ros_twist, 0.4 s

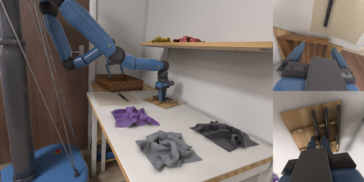R 692 -285 27, 14 2 -99, 98 13 14, 24. L 489 29 148, 25 -4 -97, -96 14 -26, 94. Base. Camera -46 -1047 336, 55 80 -25, 83 -54 8

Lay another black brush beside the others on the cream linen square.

right_twist: {linear: {x: 0.001, y: 0.000, z: -0.003}, angular: {x: 0.00, y: 0.00, z: 0.00}}
right_gripper: {position: 0.024}
left_twist: {linear: {x: 0.000, y: 0.000, z: 0.000}, angular: {x: 0.00, y: 0.00, z: 0.00}}
left_gripper: {position: 0.094}
cmd_vel: {linear: {x: 0.000, y: 0.000}, angular: {z: 0.000}}
